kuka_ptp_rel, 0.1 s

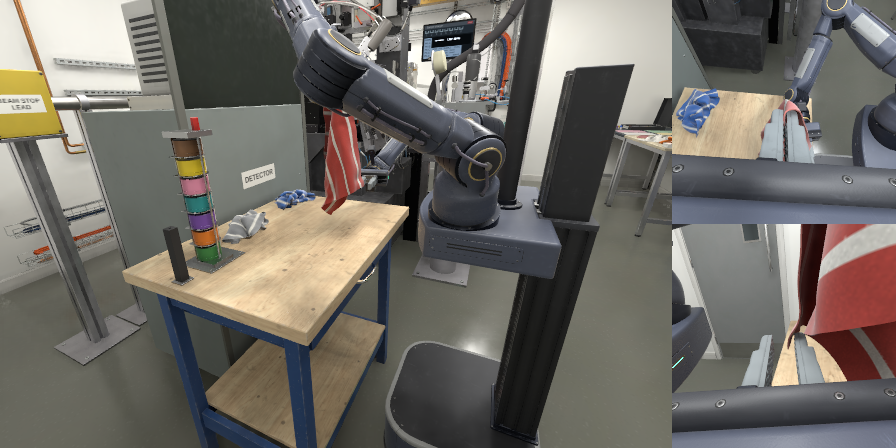R joints 42 69 40 112 33 45 -141, 364 11 995, -16 99 -4, 99 16 0, 20. L joints 37 49 102 79 -30 78 -37, 451 48 1329, 0 -82 -57, -100 0 0, 2. Torso joints 588. Base. Camera 20 907 1247, 42 -83 -37, -90 -44 -3

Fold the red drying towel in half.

R: PTP_REL {A1 0.00, A2 0.04, A3 0.03, A4 0.08, A5 0.02, A6 -0.11, A7 -0.04}
R: GRIP(20.2)
L: GRIP(0.0)
